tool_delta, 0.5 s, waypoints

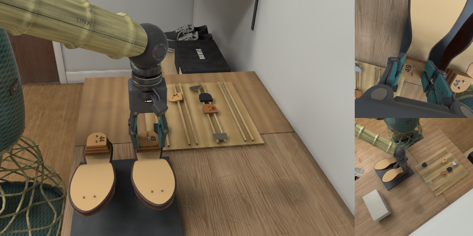R -53 515 651, 0 100 0, -99 0 -14, 48. Base. Camera 655, 2 58 82, 100 -3 0

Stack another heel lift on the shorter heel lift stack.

R500500493500500500513 B500500500
